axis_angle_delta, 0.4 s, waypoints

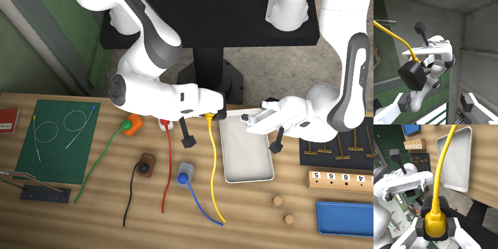R 690 21 288, -15 68 -71, -11 -73 -67, 33. L 683 156 273, 0 -87 50, -1 50 87, 76. Camera 1069 50 1083, -39 -10 -92, -4 100 -9

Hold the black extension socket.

right position: 1.0 5.2 2.7; rotation: 0.85 0.04 0.53 17.7; gripper: 2.3
left position: 0.0 0.0 0.0; rotation: -0.14 -0.77 -0.63 0.1
